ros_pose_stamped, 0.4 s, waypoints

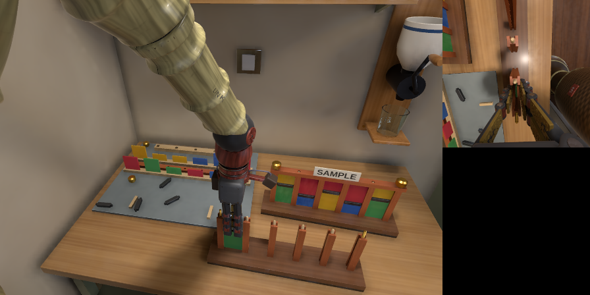R 472 53 938, 0 -1 -100, -88 -48 1, 16. Base. Camera 119 -228 1490, 61 55 -57, 66 -75 -2
pose: {position: {x: 0.4717, y: 0.0528, z: 0.9379}, orientation: {x: 0.861, y: -0.508, z: 0.003, w: 0.006}}
gripper: {position: 0.0160}
base: {forward: 0.0000, left: 0.0000, turn_left: 0.000}

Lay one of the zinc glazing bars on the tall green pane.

pose: {position: {x: 0.4770, y: 0.0581, z: 1.0366}, orientation: {x: 0.861, y: -0.508, z: 0.002, w: 0.006}}
